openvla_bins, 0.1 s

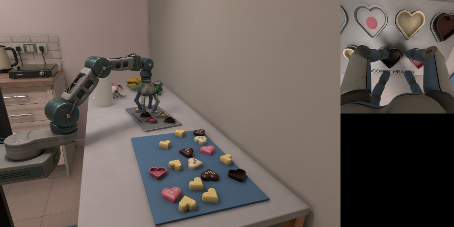R -138 -31 1341, 0 94 33, -26 32 -91, 62, tips 0 -40 157, 40 0 158, 0 41 158, -40 0 158. Base. Camera 517, 1 -94 -35

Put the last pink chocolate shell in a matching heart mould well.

133 132 109 122 114 118 149 128 123 128 133 128 128 128 133 128 123 128 128 128 128 128
